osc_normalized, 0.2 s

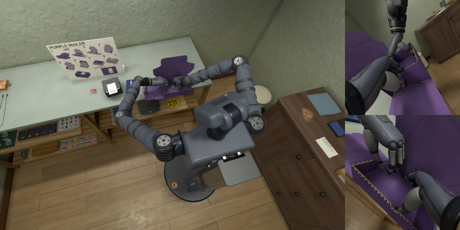R 568 7 816, 2 1 -100, 98 20 2, 92, tips 15 -7 124, 21 100 125, 4 100 125, -12 100 122, -28 100 105. L 583 95 826, -1 -47 -88, 0 88 -47, 12, tips 15 -33 124, 21 -60 125, 3 -60 126, -13 -61 122, -27 -63 109. Base. Camera -113 254 1810, 42 -14 -90, -27 -96 2

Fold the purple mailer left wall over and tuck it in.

[0.000, 0.000, 0.000, 0.000, 0.000, 0.000, -0.91, 0.000, 0.000, 0.000, 0.000, 0.000, 0.000, 0.000, 0.000, 0.000, 0.000, 0.000, 0.000, 0.000, 0.000, 0.000, 0.008, 0.001, -0.002, 0.000, 0.000, 0.000, 0.74, 0.000, 0.000, 0.000, 0.000, 0.000, 0.000, 0.000, 0.000, 0.000, 0.000, 0.000, 0.000, -0.003, -0.006, -0.001, 0.000, 0.000, 0.000]
